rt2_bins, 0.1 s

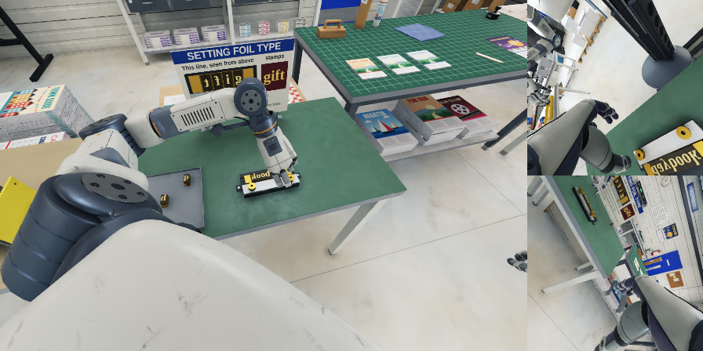R 469 -340 209, 41 -12 -91, 48 87 10, 96, tips 15 -12 123, 21 106 124, 4 106 125, -13 107 122, -28 104 102. L 426 232 176, 39 1 -92, 51 83 22, 67, tips 15 -6 125, 24 -88 126, 6 -88 125, -10 -40 66, -22 -40 60. Base. Head 37 54. Camera 108 44 649, 47 36 -81, 60 -80 0

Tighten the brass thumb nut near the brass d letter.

0 128 128 128 128 128 128 0 128 128 128 128 128 128 128 128 128 128 128 128 128 128 128 126 127 130 128 127 128 77 128 128 128 128 128 128 128 128 128 128 128 128 128 128 128 128 128 128 128 128
